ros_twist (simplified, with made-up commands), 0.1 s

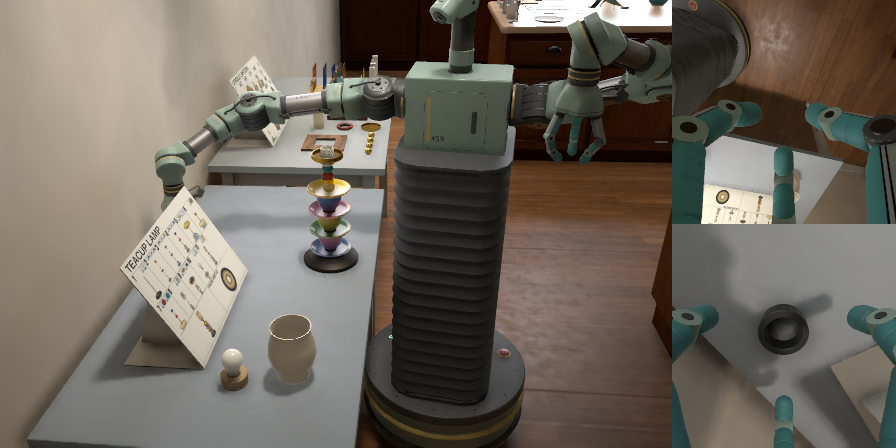R 299 -757 798, 0 0 -100, 80 60 0, 111, tips 0 -65 146, 55 32 147, -54 31 146. L 437 273 1199, 0 0 -100, 57 82 0, 41, tips 0 28 146, 25 -15 146, -25 -15 146. Base. Camera 1765 152 1704, -85 -25 -47, -27 96 -3

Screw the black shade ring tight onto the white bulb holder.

right_twist: {linear: {x: 0.000, y: 0.000, z: 0.000}, angular: {x: 0.00, y: 0.00, z: 0.00}}
right_gripper: {position: 0.094}
right_thumb: {thumb_x: 0.000, thumb_y: 0.028, thumb_z: -0.001}
right_index: {index_x: -0.026, index_y: -0.016, index_z: -0.001}
right_middle: {middle_x: 0.038, middle_y: -0.017, middle_z: -0.001}
left_twist: {linear: {x: 0.000, y: 0.000, z: 0.000}, angular: {x: 0.00, y: 0.00, z: 0.00}}
left_gripper: {position: 0.041}
left_thumb: {thumb_x: 0.000, thumb_y: 0.000, thumb_z: 0.000}
left_index: {index_x: 0.000, index_y: 0.000, index_z: 0.000}
left_middle: {middle_x: 0.000, middle_y: 0.000, middle_z: 0.000}
cmd_vel: {linear: {x: 0.000, y: 0.000}, angular: {z: 0.00}}
